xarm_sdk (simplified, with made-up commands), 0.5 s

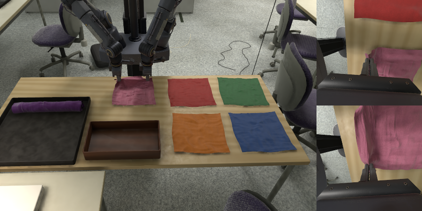R 372 -85 65, -19 1 -98, 98 -1 -19, 2. L 372 84 65, -20 0 -98, 98 -1 -20, 2. Base. Camera 1567 88 927, -74 4 -67, 4 100 1
right.set_servo_cartesian([372.2, -84.6, 64.9, -168.9, -0.3, 89.6])
right.set_gripper_position(15)
left.set_servo_cartesian([371.6, 83.6, 65.4, -168.6, 0.2, 89.7])
left.set_gripper_position(16)
base.move(0.0, 0.0, 0.0)

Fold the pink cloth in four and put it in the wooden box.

right.set_servo_cartesian([434.2, -84.0, 79.1, -158.1, 0.1, 89.6])
right.set_gripper_position(9)
left.set_servo_cartesian([433.1, 84.7, 79.9, -157.9, 0.0, 89.7])
left.set_gripper_position(18)
base.move(-0.1, -0.1, 0.0)
